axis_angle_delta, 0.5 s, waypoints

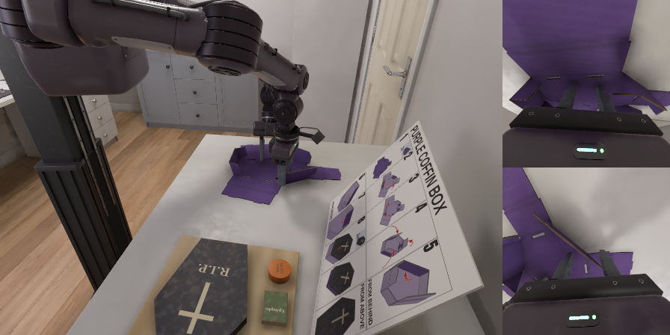R 500 -37 835, 0 0 -100, -40 -92 0, 50. L 466 94 818, -8 -47 -88, 98 -18 0, 38. Base. Camera 388 -748 1320, 2 84 -54, 100 -3 -2

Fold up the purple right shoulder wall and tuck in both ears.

right position: 0.3 1.6 -0.9; rotation: 0.00 0.01 -1.00 36.1
left position: -0.1 0.0 -0.8; rotation: 0.97 -0.12 -0.21 0.6; gripper: 3.8
base: 0.0 0.0 0.0
